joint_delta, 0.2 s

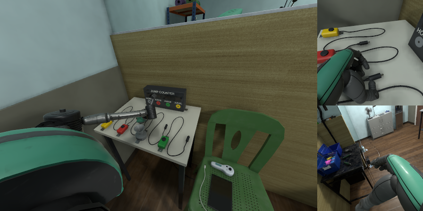R joints 66 112 -19 130 61 -100 137, 382 -500 454, 78 -23 -59, -25 -97 4, 96, tips 15 -12 123, 21 106 124, 4 106 125, -13 107 122, -28 104 102. L joints 34 76 -45 102 26 -86 155, 484 545 24, 52 21 -83, 39 -92 1, 17, tips 17 -24 106, 17 -70 108, 6 -43 75, -10 -40 66, -21 -39 60. Torso joints 228. Base. Head 42 27. Camera 132 61 498, 59 60 -54, 66 -74 -10

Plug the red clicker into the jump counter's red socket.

L499495499490497508498499t500500500i500501500m500500500r500500500l500499500 B500500500
